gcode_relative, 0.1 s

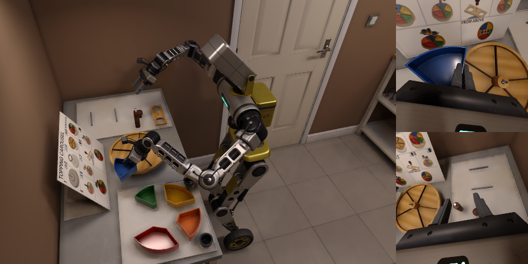R 512 -283 236, 71 9 -70, 13 -99 0, 52. L 616 117 123, 57 -27 -78, -43 -90 0, 3. Base. Camera 579 1116 1188, -21 -71 -68, -97 26 3

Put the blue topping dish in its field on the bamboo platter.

T2 G91 G1 X2.5 Y-23.7 Z2.3 A-0.3 B0.0 C1.6 S0.0
